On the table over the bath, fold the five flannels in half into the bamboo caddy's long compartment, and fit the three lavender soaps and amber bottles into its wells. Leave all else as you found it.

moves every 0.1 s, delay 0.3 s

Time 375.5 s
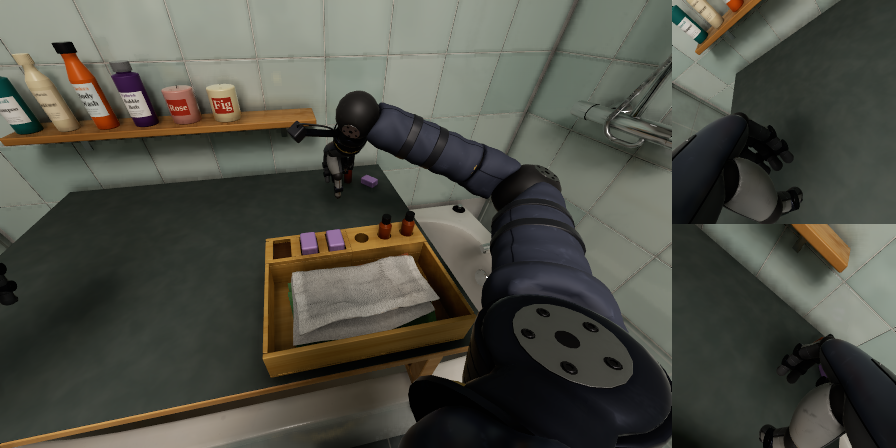C540 R504581389499600500476500597056t515512624i524583626m507582626r490540567l478539559e584558340 L401567291500600500543500410026t514474624i521432625m504432625r487432622l472430609e376536198 E461540

R510500535501498500500t500502500i500498500m500499500e493501504
R508500536t500504500i500497500m500498500
R507500537500499500500t500501500i500499500m500499500
R507501538t500499500m499500500
R506502538501499500500i500499500m499500500
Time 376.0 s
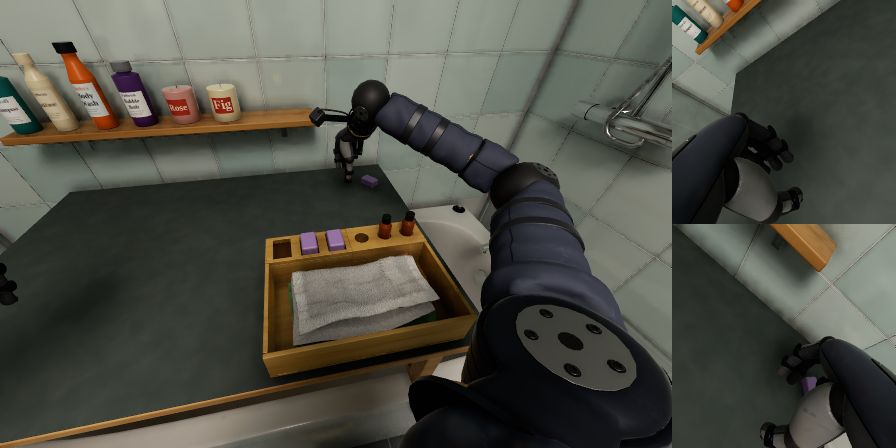C540 R510581408500600500474500596051t515515624i524580625m506580625r490540566l478539559e581557342 L401567291500600500543500410026t514474624i521432625m504432625r487432622l472430609e376536198 E461540

R505502538t500499500i500499500m501500500
R505502537501499500500t500501500m501500500
R503503536t500501500m500499500
R502504535
R501506531
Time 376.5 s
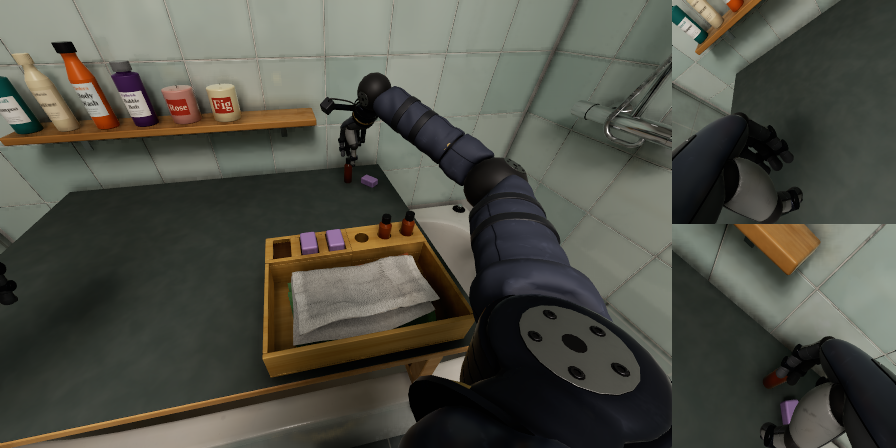C540 R514582429500600500472500596050t515514624i524579625m507580625r490540566l478539559e570557347 L401567291500600500543500410026t514474624i521432625m504432625r487432622l472430609e376536198 E461540

R500509525
R499509518
R499508512
R500505506
hold
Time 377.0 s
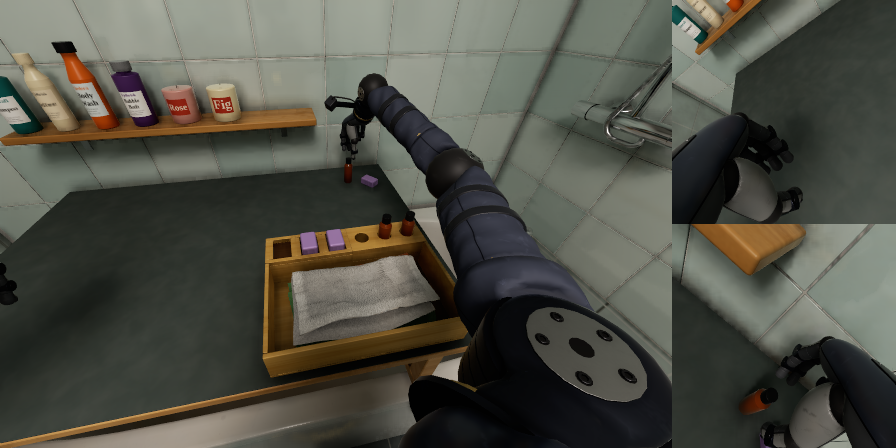C540 R515586445500600500471500596049t515515625i524579625m506579625r490540566l478539559e554555350 L401567291500600500543500410026t514474624i521432625m504432625r487432622l472430609e376536198 E461540

hold
hold
R499502500i500499500
R499505500
R500508499t500505500i500497500m500497500r500500499l501500499
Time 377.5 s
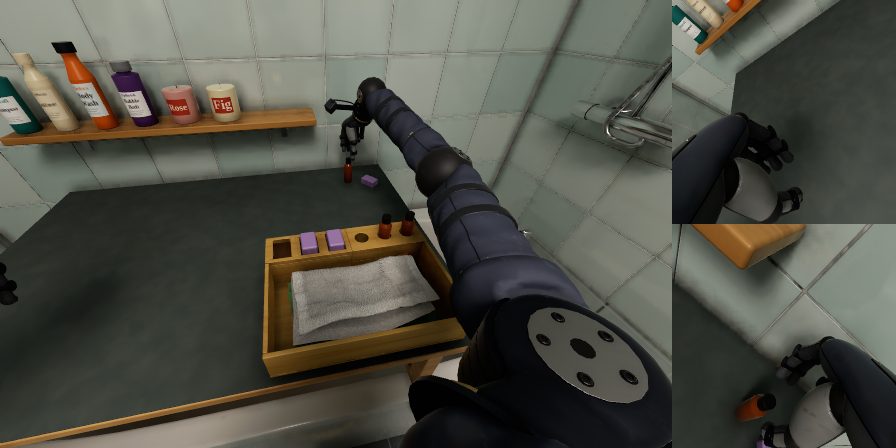C540 R515587446500600500472500596049t515515625i524579625m506579625r490540566l478539559e551555350 L401567291500600500543500410026t514474624i521432625m504432625r487432622l472430609e376536198 E461540

R501510500t500502500i500498500m500498500r500500501l501500500
R500512500t500504500i500498500m500498500r500500499
R500513500t500500499r500500501l500500501
R500514500t499500500
R500514500t499500500
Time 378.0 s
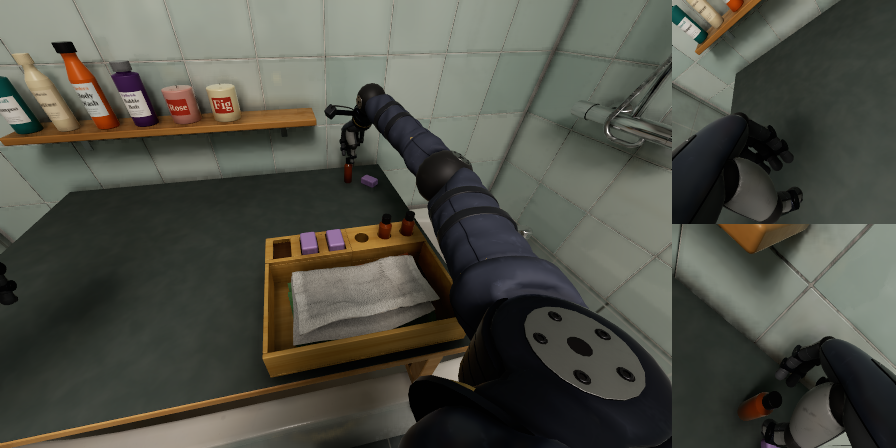C540 R514592446500600500472500596044t515518625i524577625m506577625r490540566l479539559e552557350 L401567291500600500543500410026t514474624i521432625m504432625r487432622l472430609e376536198 E461540

R500513500t500505500i500497500m500498500r500500499l500500499
R500511500t501500500i500499500m501500500r500500499l500499500
R500508500t500499500i500499500m500499500
R500505500t500498500
R500502500
